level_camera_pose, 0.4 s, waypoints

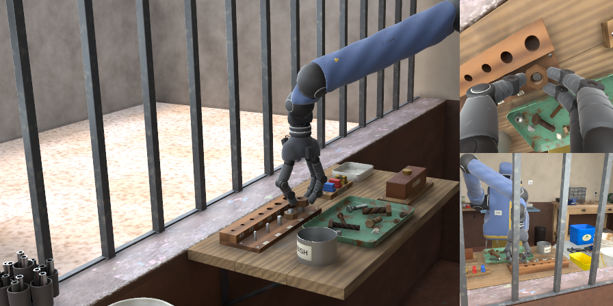R 174 629 1777, 0 100 0, 90 0 43, 31, tips 0 -28 176, 15 27 178, -15 24 177. Base. Camera 684, -1 27 96, 100 4 0
R544657694500600500590500543031t500500500i500500500m500500500 B500500500

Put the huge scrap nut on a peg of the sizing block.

R543660694500600500590500543016t500510497i500488497m500496500
